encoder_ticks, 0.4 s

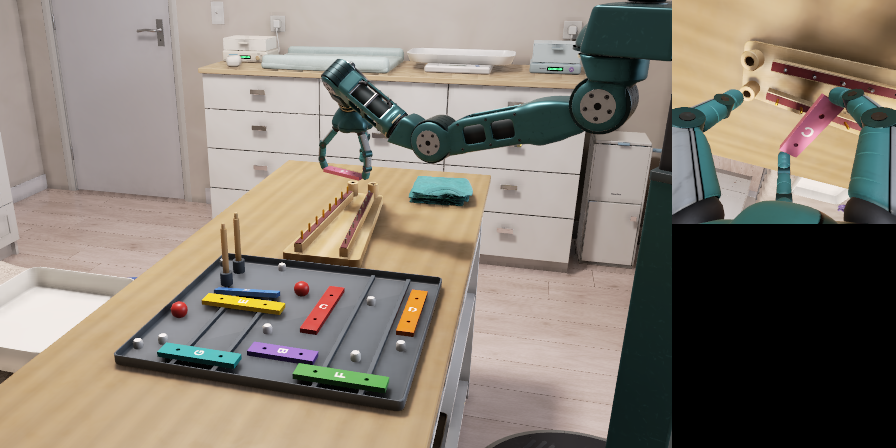R joints -15 65 57 -47 -109 -111, 666 64 906, 9 -5 -99, -27 96 -7, 111, tips 0 -61 152, 57 33 152, -56 32 152. Torso joints 496. Base. Camera -477 1222 1366, 67 -65 -35, -70 -72 0
1881,2792,2693,1510,810,784,111,0,-61,152,57,33,152,-56,32,152,496,0,0,2048

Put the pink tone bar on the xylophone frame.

1941,2742,2726,1583,933,621,96,0,-61,152,52,31,153,-51,30,153,497,0,0,2048
